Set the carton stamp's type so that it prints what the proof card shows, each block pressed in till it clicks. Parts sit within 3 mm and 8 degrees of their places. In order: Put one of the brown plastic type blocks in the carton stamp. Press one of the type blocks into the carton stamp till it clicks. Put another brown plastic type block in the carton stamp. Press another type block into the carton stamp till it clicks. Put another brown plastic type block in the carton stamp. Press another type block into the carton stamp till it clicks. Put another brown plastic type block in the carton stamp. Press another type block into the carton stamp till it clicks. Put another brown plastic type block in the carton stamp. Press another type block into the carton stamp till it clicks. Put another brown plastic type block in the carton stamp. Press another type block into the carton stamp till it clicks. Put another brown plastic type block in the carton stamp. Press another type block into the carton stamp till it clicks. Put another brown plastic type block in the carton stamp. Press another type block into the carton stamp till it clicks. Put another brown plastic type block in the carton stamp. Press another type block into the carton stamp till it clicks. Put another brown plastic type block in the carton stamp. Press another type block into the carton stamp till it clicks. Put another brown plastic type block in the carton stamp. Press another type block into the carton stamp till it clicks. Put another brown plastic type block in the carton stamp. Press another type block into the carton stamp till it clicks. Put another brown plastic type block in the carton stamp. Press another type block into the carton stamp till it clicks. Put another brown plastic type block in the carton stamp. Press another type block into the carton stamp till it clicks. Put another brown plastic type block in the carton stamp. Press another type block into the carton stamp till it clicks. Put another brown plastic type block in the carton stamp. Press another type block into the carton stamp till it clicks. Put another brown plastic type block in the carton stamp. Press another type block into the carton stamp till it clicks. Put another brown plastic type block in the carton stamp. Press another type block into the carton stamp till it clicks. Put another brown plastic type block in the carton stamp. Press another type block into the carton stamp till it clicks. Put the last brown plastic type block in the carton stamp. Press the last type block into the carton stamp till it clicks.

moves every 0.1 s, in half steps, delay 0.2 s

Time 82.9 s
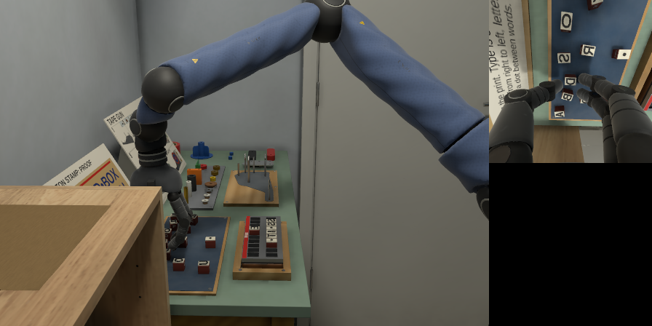C517 R456621490506600500600494500026t500475677i515523678m485523678e550500533

R503502497
hold
R502498499
Rt500504500i500496500m500495500
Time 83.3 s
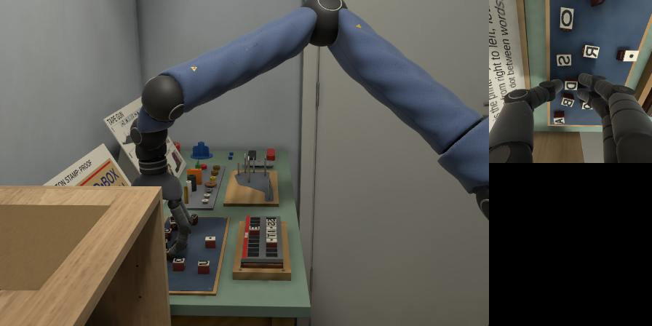C517 R456623490506600500600494499026t500475677i515523678m485523678e550501533

Rt500505500m500494500
Rt500505500i500496500
Rt500501500i500500501m500499500
Rt500503498i500498499m500497498
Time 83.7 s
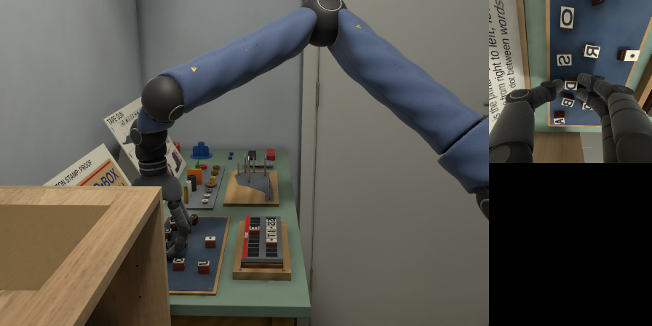C517 R456623490506600500600494500019t500478677i515520678m485519679e550501533

Rt500506497i500496498m500495497
Rt500508497i500494498m500493498
Rm500494498
hold
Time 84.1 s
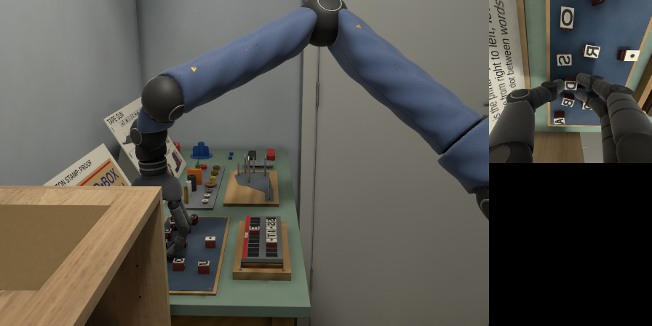C517 R456623490506600500600494500018t500479676i515520678m485519678e550501533

hold
R502484499
R503468500
R507448499e507496502
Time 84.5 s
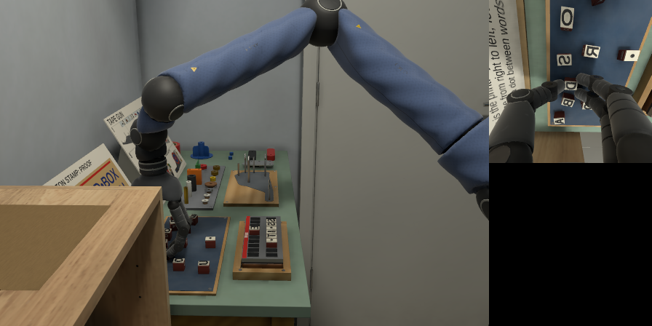C517 R456623490506600500600494500017t500479676i515519678m485519678e550500533

R518436500502500499500e511490501
R545440506505500496500
R570448508505500496500
R590466513505500493500
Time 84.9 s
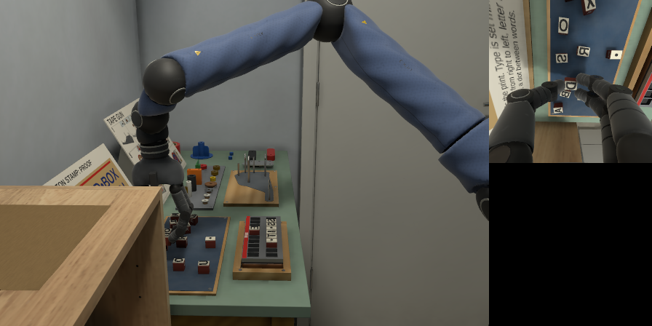C517 R460611491507600501600493499017t500479676i515519678m485519678e555496534

R596484518505502493500
R597496515505502493500
R600498515505502493500
R600498515505500493500e547492534
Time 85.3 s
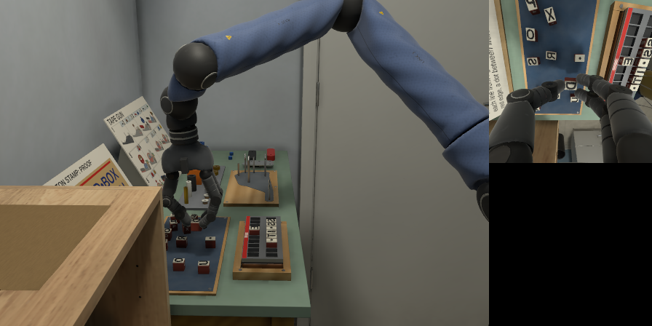C517 R480607494510599504600491498017t500479676i515519678m485519678e567493543

R597498515505500493500e546492529
R584500512504500492500e535494523
R569504510504502492500e528486505
R546506505505502493500e518478487
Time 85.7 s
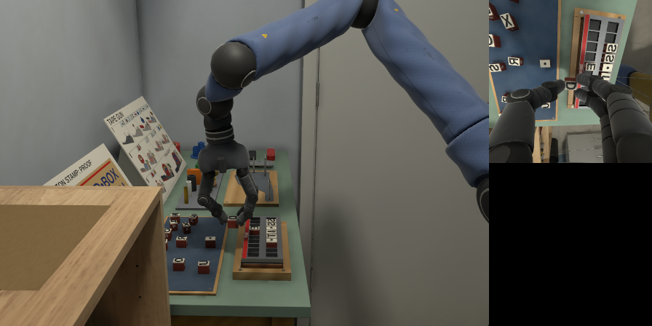C517 R499607497513599507599487498017t500479676i515519678m485519678e578491550

R528506502e509480482
R514506501502500496500e498490488
hold
R503500500
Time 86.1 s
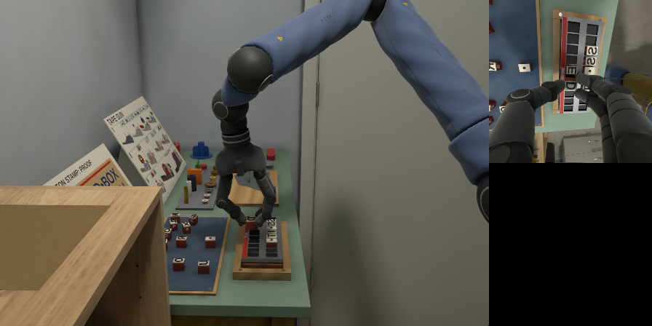C517 R506609498516598509599484497017t500479676i515519678m485519678e581486548

hold
R504498499
hold
hold
hold
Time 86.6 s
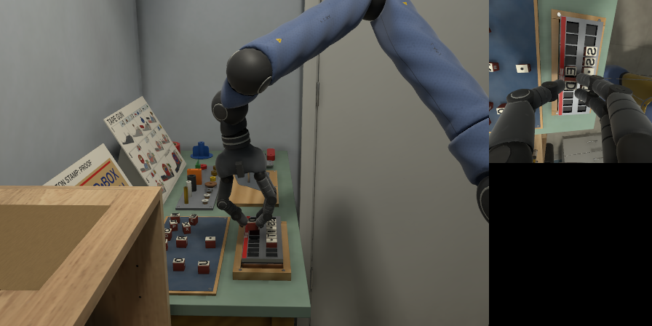C517 R506609498517598509599483497017t500479676i515519678m485519678e581487548

R503500497503496497500
R506502498505494496500
R505504496503496497500
R504506499502498499500
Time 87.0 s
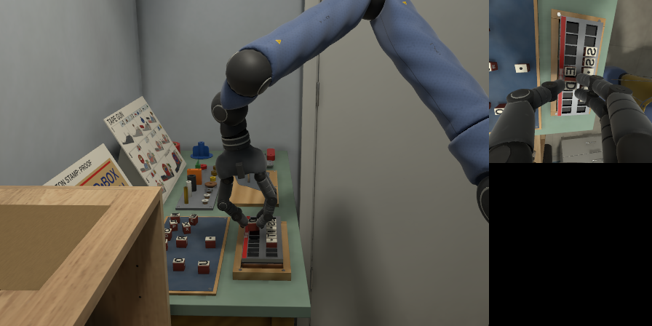C517 R506610498518598511598482499017t500479676i515519678m485519678e580486545

R503512500
R502518499
R502516499
R503510497
